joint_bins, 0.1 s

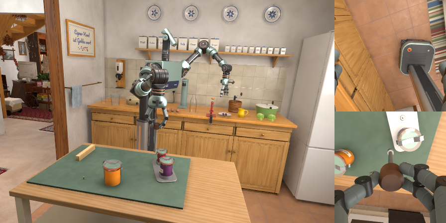R joints 45 58 58 40 -114 -63, 461 -670 304, -1 -1 -100, 84 54 -1, 23, tips 0 -21 145, 12 19 146, -12 19 147. L joints -23 145 110 -42 51 -76, 459 379 343, 0 -1 -100, 0 -100 1, 126, tips 0 75 145, 12 -74 147, -12 -74 147. Torso joints 860. Base. Camera 1006 -1453 604, -51 82 -24, 84 54 5

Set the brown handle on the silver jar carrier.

128 128 128 128 128 128 17 128 128 128 128 128 128 128 128 128 128 128 128 128 128 128 255 128 128 128 128 128 128 128 128 128 128 128 128 128
